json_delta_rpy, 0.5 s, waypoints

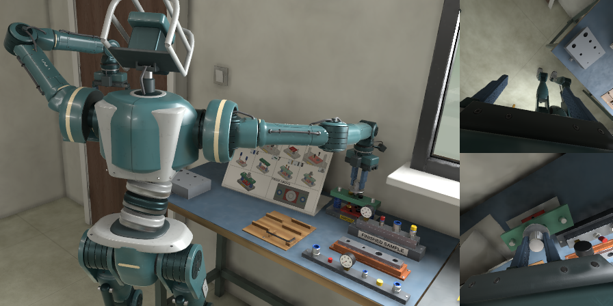R 396 -660 940, 0 0 -100, -68 -73 0, 27. L 365 268 1161, 0 0 -100, 0 -100 0, 110. Base. Camera -1138 -439 1597, 92 16 -36, 18 -98 5

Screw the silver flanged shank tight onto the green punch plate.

{"right": {"position": {"x": 1.4, "y": 0.0, "z": -8.1}, "grip": 0.00}, "left": {"position": {"x": -0.2, "y": 0.3, "z": 0.0}}}
